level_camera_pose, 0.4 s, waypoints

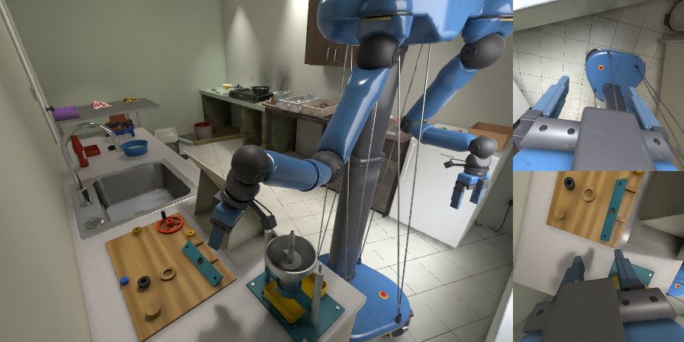R -94 412 454, -35 92 14, 37 0 93, 52. L 799 558 779, 3 99 -10, -95 0 -30, 94. Base. Camera 634, -1 46 89, 100 2 0
R477603363465592514537500593052 L700639445503599490405500470094 B500500500

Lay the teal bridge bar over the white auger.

R464639376475593526572501569052 L699639445
